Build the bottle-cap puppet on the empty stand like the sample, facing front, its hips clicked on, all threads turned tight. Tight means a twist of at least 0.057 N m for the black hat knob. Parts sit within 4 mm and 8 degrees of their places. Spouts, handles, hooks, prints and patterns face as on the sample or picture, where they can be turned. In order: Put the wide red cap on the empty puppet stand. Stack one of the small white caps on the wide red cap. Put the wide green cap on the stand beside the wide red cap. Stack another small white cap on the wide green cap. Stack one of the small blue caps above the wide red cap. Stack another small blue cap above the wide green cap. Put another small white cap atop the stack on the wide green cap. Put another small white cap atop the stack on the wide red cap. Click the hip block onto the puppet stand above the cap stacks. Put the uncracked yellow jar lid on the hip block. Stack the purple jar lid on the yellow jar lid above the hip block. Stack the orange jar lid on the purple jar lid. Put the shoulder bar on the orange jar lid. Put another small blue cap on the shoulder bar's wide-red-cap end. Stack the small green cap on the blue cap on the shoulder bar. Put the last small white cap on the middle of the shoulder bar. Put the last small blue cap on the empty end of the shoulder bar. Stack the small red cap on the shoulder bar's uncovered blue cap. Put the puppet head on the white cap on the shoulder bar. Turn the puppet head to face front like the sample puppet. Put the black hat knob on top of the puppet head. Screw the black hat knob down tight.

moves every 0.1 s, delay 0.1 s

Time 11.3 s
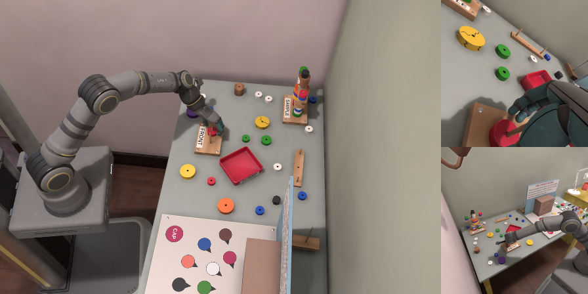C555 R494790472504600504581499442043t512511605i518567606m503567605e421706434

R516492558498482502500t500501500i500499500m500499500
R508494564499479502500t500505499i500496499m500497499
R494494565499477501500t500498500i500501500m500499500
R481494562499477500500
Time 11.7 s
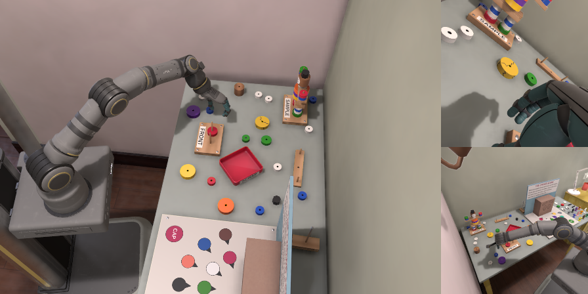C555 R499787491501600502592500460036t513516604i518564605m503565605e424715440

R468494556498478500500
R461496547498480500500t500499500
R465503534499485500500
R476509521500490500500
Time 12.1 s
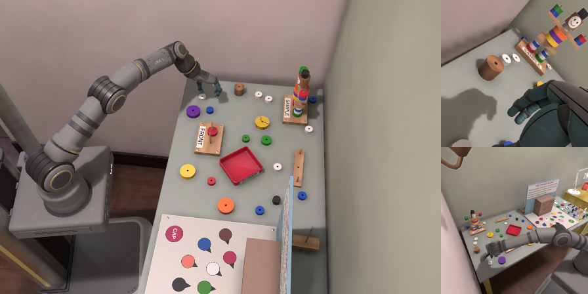C555 R488785510500600500599500485039t513514604i518565605m503565605e421720447

R488510510
hold
hold
hold
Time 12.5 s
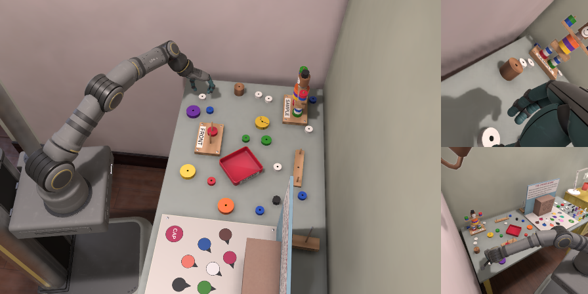C555 R483788515500600500600500491039t513514604i518565605m503565605e418720448

R501505499
R500511499
R500517499
R500519499t500503500i500497500m500498500
R500519499t500505500i500495500m500496500
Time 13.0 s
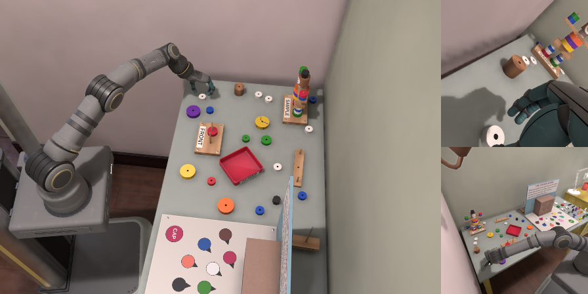C555 R483791515500600500600500491039t513514604i518565605m503565605e418721449

R500517499500500501500m500496500
R500510499t500504500i500495500m500496500
Rt500504500i500495500m500496500
R500501499t500504500i500495500m500496500
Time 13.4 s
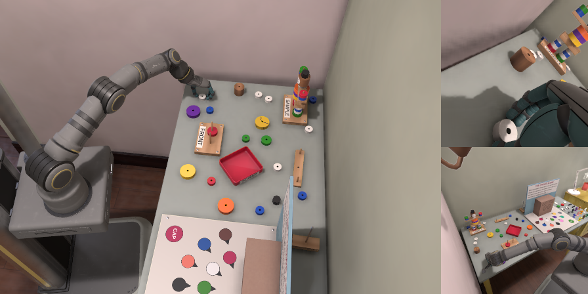C555 R483797514500600500600500491029t513518604i518560605m503561605e419724450

Rt500504500i500495500m500496500
Rt500499500i501500500m500496500
R500498498m500496501
R501490496t500503499i500497499m500501500
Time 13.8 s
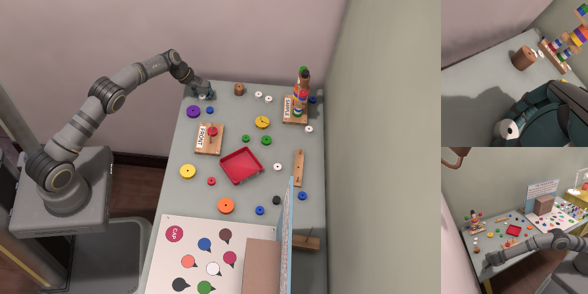C555 R483798514500600500600500491024t513520605i518557606m503556605e419724450

R502480491t500508498i499495499m500500499
R505469478t500507499i499496499m500501499
R508463464500501500500m500499500
R512462451t500504500m500499500e500455465
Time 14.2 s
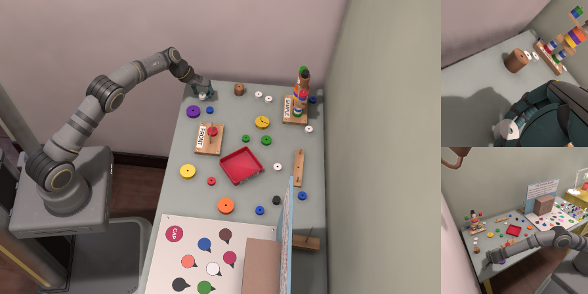C555 R483792512500600500600500491023t513521604i518556605m503557605e419719448

R513464444t500505499e498457461
R514466441499501500500i500496499m500498499
R513466441t501507498i500495499
R513467441t501507499
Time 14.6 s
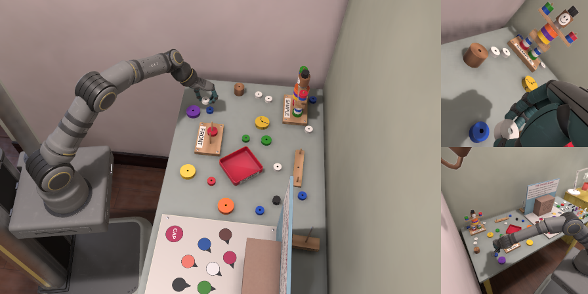C555 R488780494500600500600500490023t513521604i518556605m503557605e418704435

R513471444500501501500
R511484454
R508496467
R504503482
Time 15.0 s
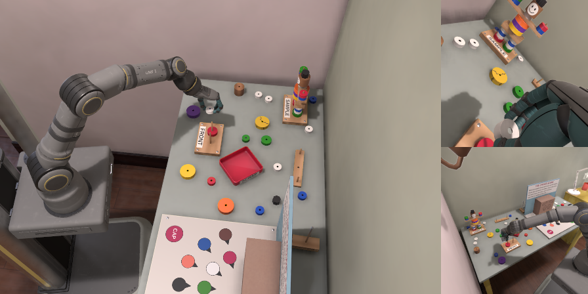C555 R492770475500600500599500489022t513521605i518556605m503556605e414694423

R502503492499501500500
hold
hold
hold
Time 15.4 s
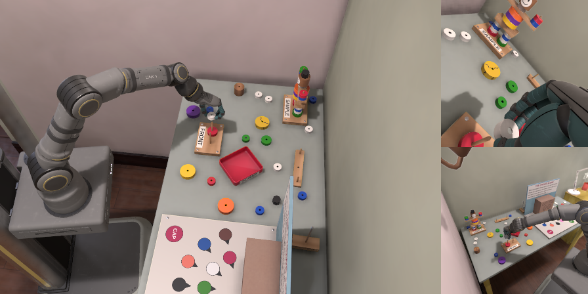C555 R493771470499600499599501488022t513521605i518556605m503556605e414693422

R500507499502500499500
R500516499504500498500
R500523499505500498500
R500524500
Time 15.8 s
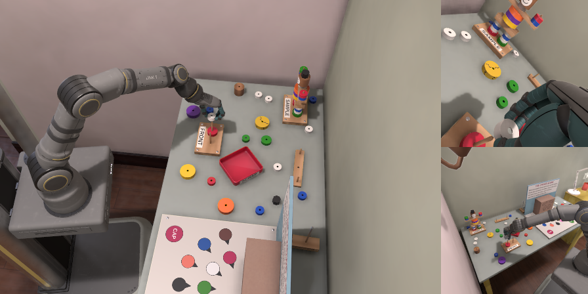C555 R493773470500600501599500488022t513521605i518556605m503556605e414694422

R500520499502500499500
R500517499
R500519499
R500524499
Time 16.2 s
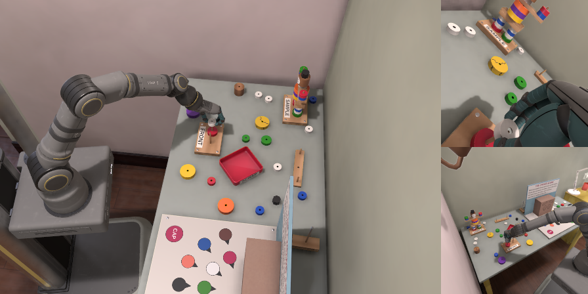C555 R493781471502600504599499488022t513521605i518556605m503556605e415695424

R500524500
R501520499t500505499i500496499
R500512499t500502500i500499500m500499500
Rt500499500i500501500m500501500
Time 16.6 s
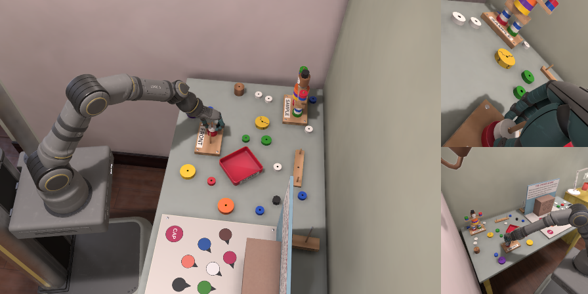C555 R493789471502600504599499488022t513521605i518556605m503556605e417698426

R500501499t500499500i500502500m500502500
Rt500498500i500502500m500502500
Rt500498500i500503500m500503500
Rt500495500i500505500m500505500
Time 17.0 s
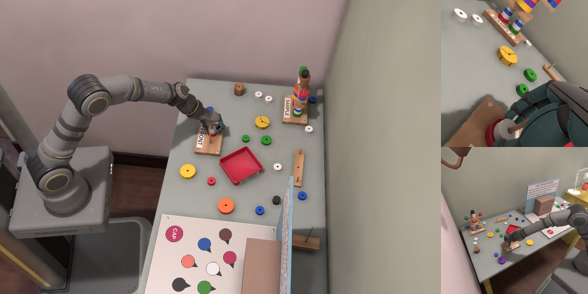C555 R493790471502600504599499488026t513520605i518558605m503558605e417698427

Ri500505500m500505500
hold
hold
hold
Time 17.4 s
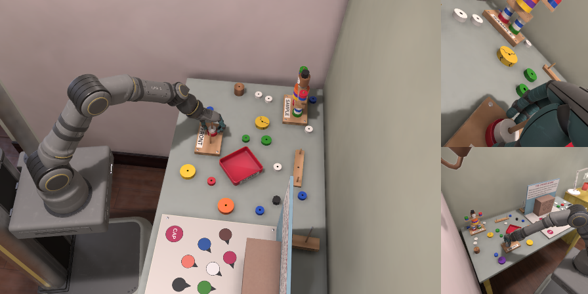C555 R493790471502600504599499488036t512515605i518563605m503563605e417698427

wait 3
R500495499
R500490499
R500486499
R501485499
hold
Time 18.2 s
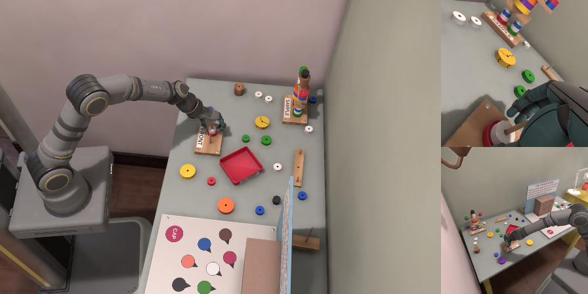C555 R493788471502600504599499488036t512515605i518563605m503564605e417697426

hold
R500498500
hold
hold
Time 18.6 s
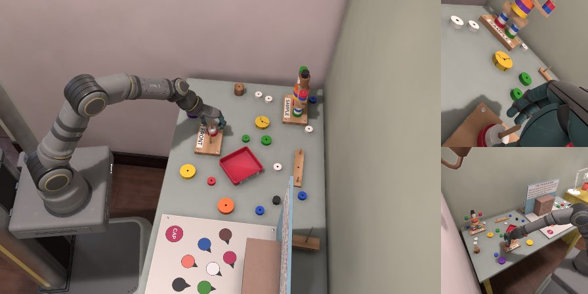C555 R493785471502600504599499488036t512515605i518563605m503564605e416696425

hold
R500495499e502495498
R500486499e502487498
R500477499e501478497
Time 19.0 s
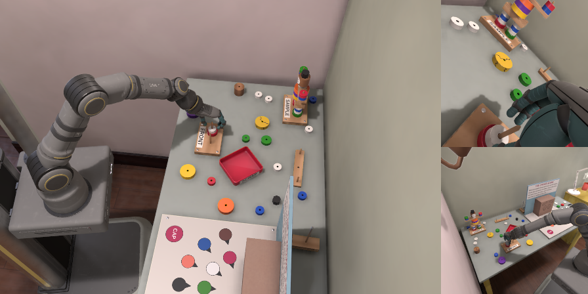C555 R493784471502600504599499488036t512515605i518563605m503564605e416696425

R500471499e500474498
R500470499e499473499
R501474499e500474500
R501482499e501480502
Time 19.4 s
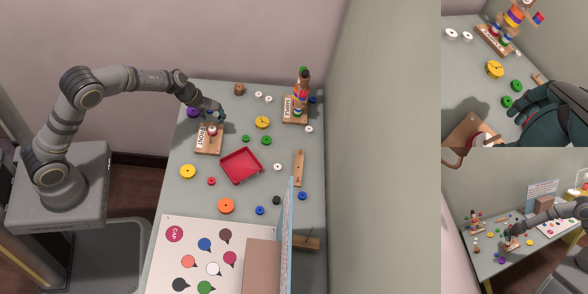C555 R493775471502600504599499488036t512515605i518563605m503564605e416688424

hold
R500498499
hold
hold
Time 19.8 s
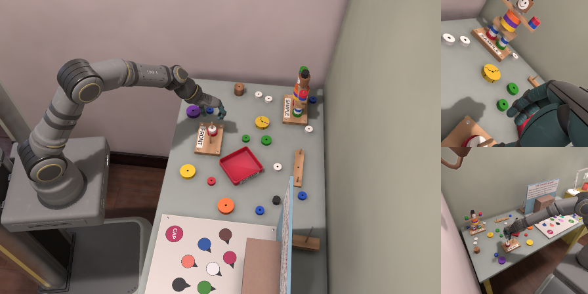C555 R493772471502600504599499488036t512515605i518563605m503564605e417683425

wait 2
B506499500
B515498500
B528497500
B539495500
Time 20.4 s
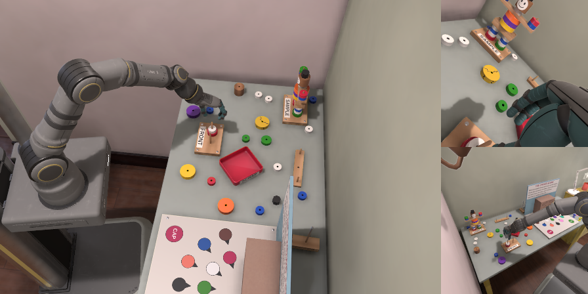C555 R495771471502600504599498488036t512515605i518563605m503564605e419683425

B550494500
B558493500
B564493500
B568492501
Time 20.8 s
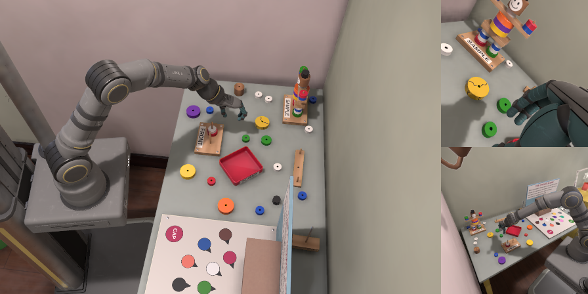C555 R514771470502600504599498488036t512515605i518563605m503564605e437683424

B571491501
B572491500
B571491500
B567492500
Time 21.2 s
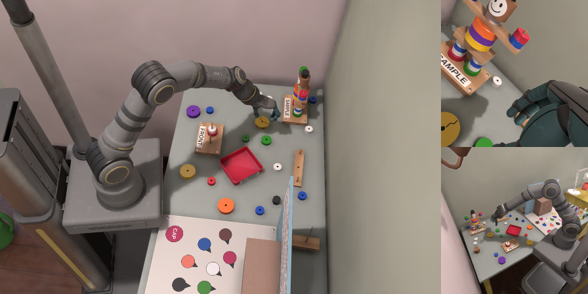C555 R542772469502600504599499488036t512515605i518563605m503564605e465683423

B561493500
B554494500
B545495500
B534496500
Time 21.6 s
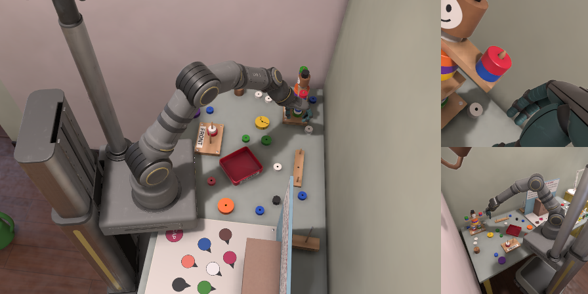C555 R567772468502600504599499488036t512515605i518563605m503564605e490683422

B522497500
hold
hold
hold
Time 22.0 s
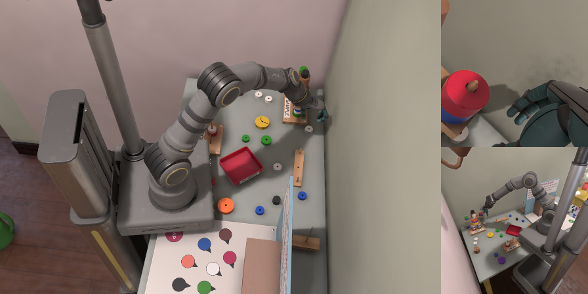C555 R577772468502600504599499488036t512515605i518563605m503564605e501683422

hold
hold
R495493498500501500500
R487488498t500499500i500502500m501502500
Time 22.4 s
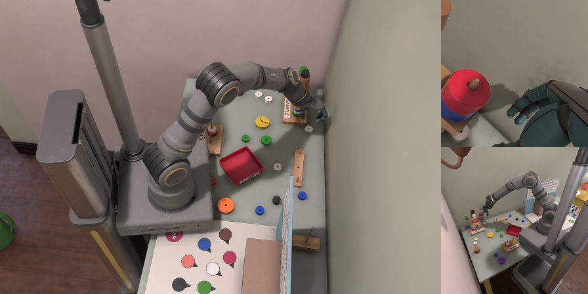C555 R577772468502600504599499488036t512515605i518563605m503564605e500683422

R471494496499504500500t500494500i500506500m501506500
R457508494498505501500m500506500
R446521492498507502500
R442527491498507502500
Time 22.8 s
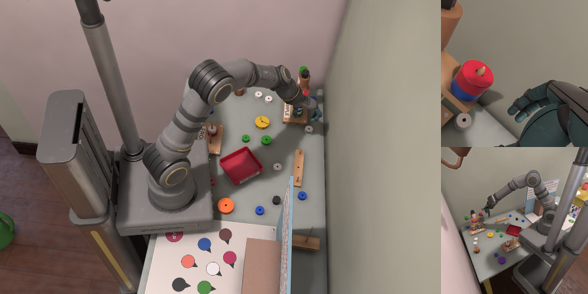C555 R569770467502600503599498485044t512511605i518568605m504568605e495679421

R444531491498508501500
R449533493498507501500
R462531494498505501500
R476527496
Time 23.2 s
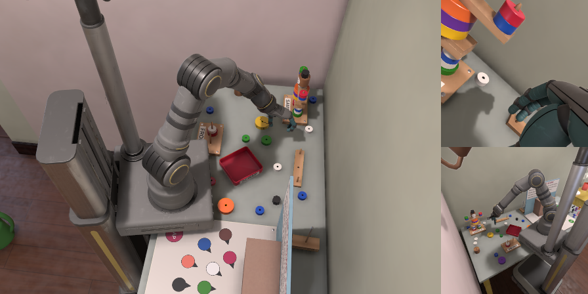C555 R549780464501600501597499476048t512509605i518569605m503570605e489678424

R490517497
R497509499500501501500
hold
hold
